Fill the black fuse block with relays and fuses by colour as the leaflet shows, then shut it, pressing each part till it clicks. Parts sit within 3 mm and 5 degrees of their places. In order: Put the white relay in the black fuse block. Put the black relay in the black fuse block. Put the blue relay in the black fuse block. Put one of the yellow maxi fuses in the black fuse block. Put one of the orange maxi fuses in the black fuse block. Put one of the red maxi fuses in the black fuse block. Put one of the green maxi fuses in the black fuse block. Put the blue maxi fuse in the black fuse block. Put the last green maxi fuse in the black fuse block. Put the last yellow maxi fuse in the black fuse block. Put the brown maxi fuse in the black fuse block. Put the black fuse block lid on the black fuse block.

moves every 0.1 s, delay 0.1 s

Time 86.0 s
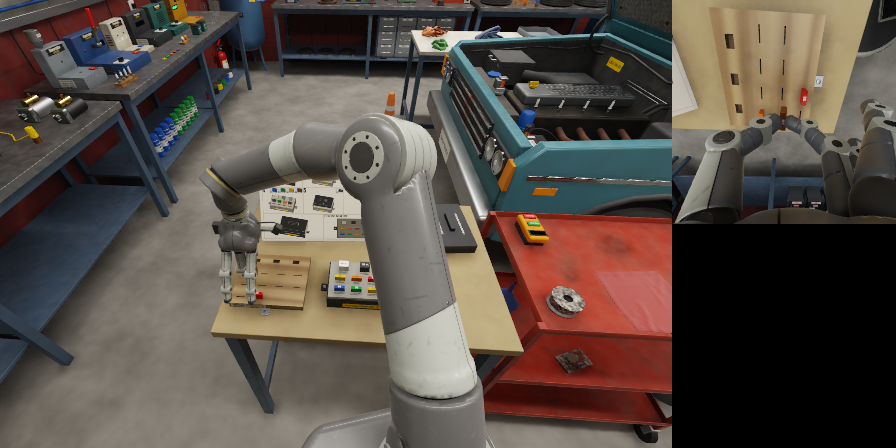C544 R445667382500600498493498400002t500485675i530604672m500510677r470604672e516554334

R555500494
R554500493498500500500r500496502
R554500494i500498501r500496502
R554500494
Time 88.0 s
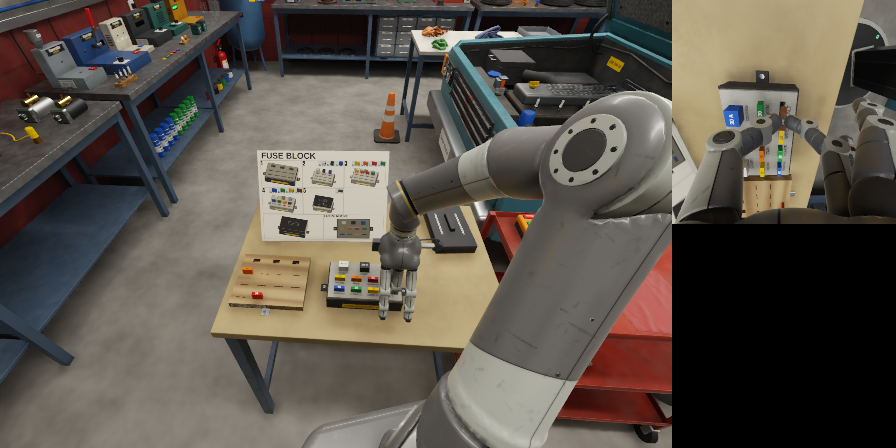C544 R537672371499600495494495400002t500485675i530598676m500510677r470594677e562537305

hold
R500503501498501500500
R500505501497501500500
R500506501497500500500
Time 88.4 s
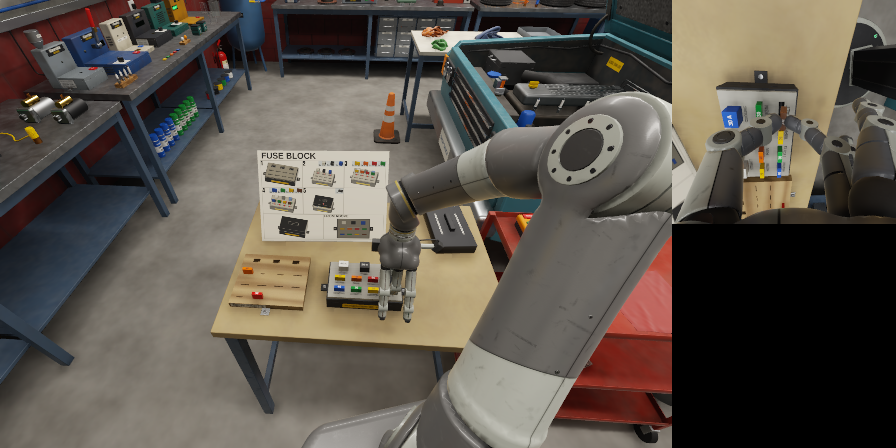C544 R537673371499600493493493401002t500485675i530598676m500510677r470594677e562538306

R500506500
R500507500
R500507500
R500508500
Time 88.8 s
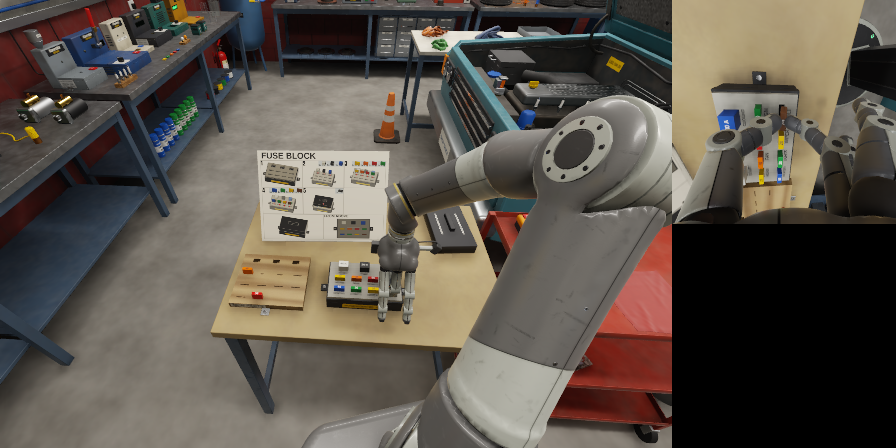C544 R537676371499600491493491401002t500485675i530598676m500510677r470594677e563540309

R500512499
R500516499500500500500
R500519498
R500519496
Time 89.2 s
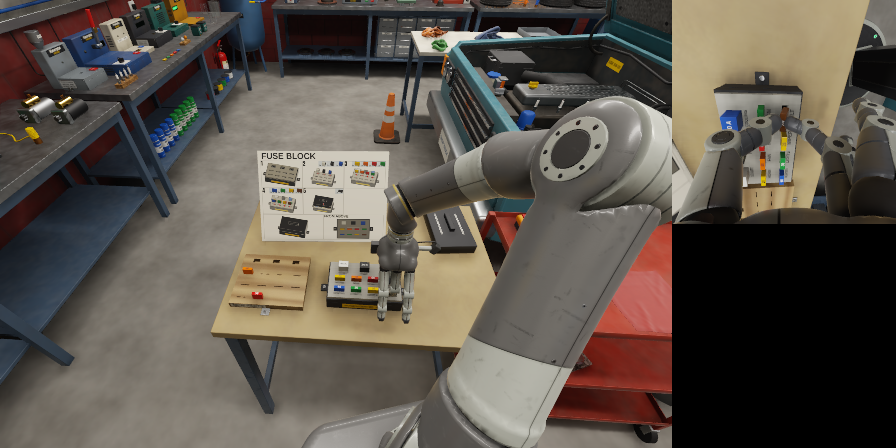C544 R537677373500600492493492401002t500484674i530598676m500509675r470594677e563541311

R500517494
R500513494
R500509494
hold
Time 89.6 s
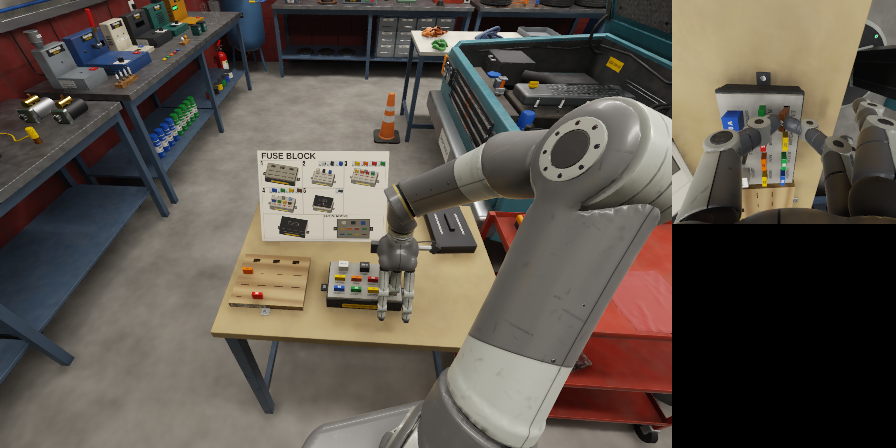C544 R537677373500600492493492401002t500483674i530598676m500509674r470594677e563541311

R500509494
hold
hold
R500504494
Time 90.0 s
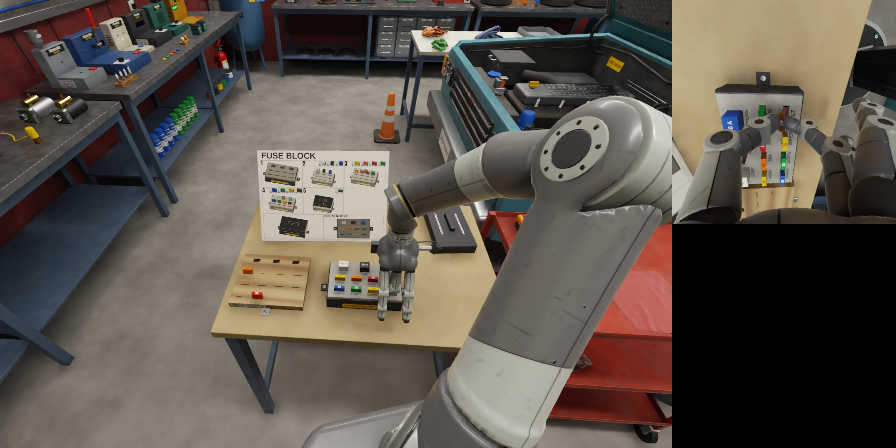C544 R537677373500600492493492401002t500483674i530598676m500509674r470594677e563541310

R499498494499500500500
R500493496502500500500
R500490498505500500500
R500492499t500521491i500499500m500469483
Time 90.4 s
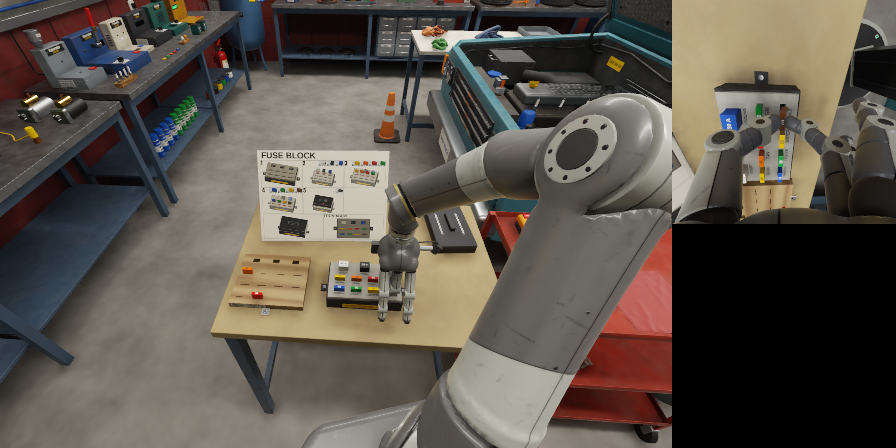C544 R537674371500600495493495400002t500484674i530598676m500510676r470594677e562539307

R500497500
hold
Ri500498501
R500499499501500500500
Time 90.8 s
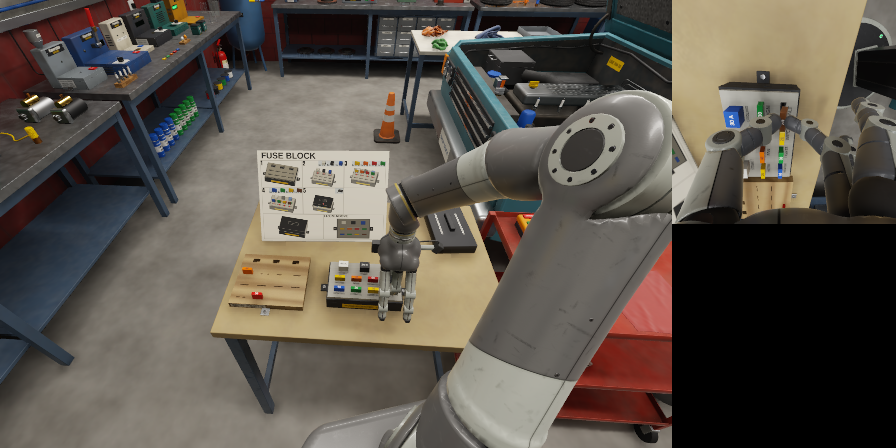C544 R537673371500600496493496400002t500485675i530596676m500510676r470594677e561537305

R500500498508500499500
R500500497515500499500
R499499496511500500500
R500499499504500500500
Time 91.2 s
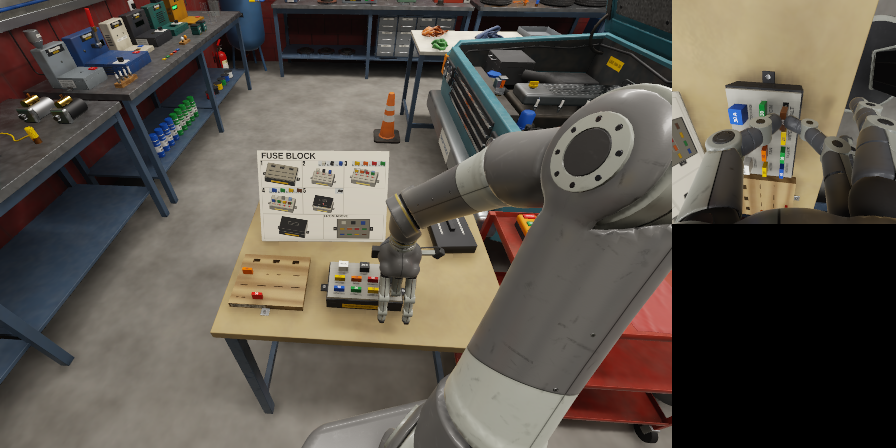C544 R537673371501599511493511401002t500485675i530595677m500510676r470594677e557533298

R501501502
hold
Rt500520491m500468482
hold
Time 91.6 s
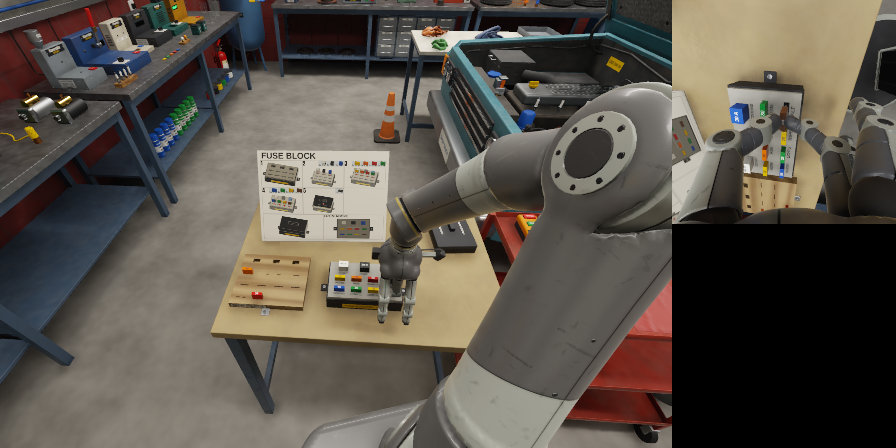C544 R537673371501599511493511401002t500485675i530595677m500510676r470594677e556533297

hold
hold
hold
R500502499501499500500
R500504499502499500500
